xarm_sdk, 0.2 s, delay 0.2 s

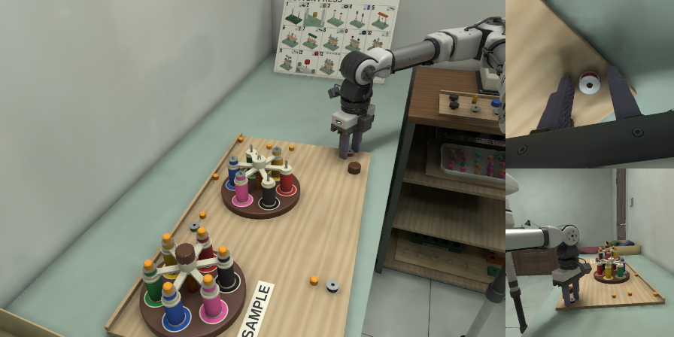R 576 -104 24, 0 0 -100, -41 -91 0, 37. Base. Camera 406 742 576, 39 -71 -58, -89 -45 -5
arm.set_servo_cartesian([575.8, -103.8, 24.3, 179.7, 0.1, -24.2])
arm.set_gripper_position(286)
base.move(0.0, 0.0, 0.0)

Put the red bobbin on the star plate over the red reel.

arm.set_servo_cartesian([575.8, -104.0, 24.5, 179.7, 0.1, -24.3])
arm.set_gripper_position(0)
base.move(0.2, 0.1, 0.0)
